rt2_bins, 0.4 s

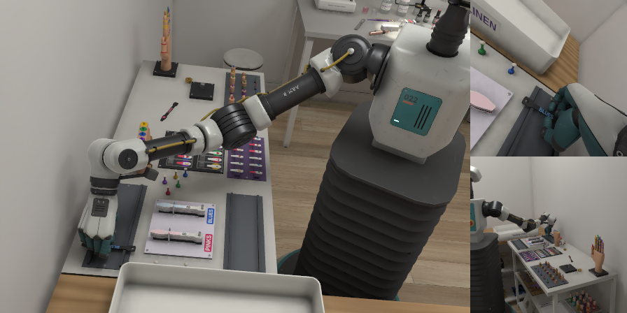R 576 -509 6, 0 0 -100, 90 45 0, 4, tips 18 33 106, 18 61 108, 7 43 74, -10 40 66, -21 39 60. Base. Camera 1073 -11 854, -72 -31 -63, -47 87 11

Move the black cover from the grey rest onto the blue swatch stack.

0 128 128 128 128 128 128 255 128 132 128 129 125 128 128 128 128 128 128 128 128 128 128 128 128 128
